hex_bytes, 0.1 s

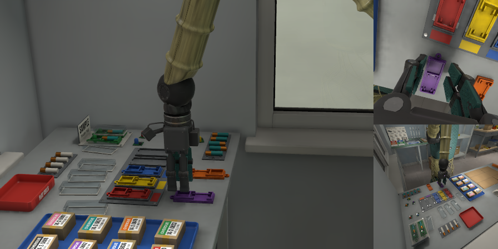R -39 603 1233, 0 100 0, 16 0 99, 46. Base. Camera 655, -1 35 94, 100 4 0

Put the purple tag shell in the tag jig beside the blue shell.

7BD80382680080B7F197C800800800
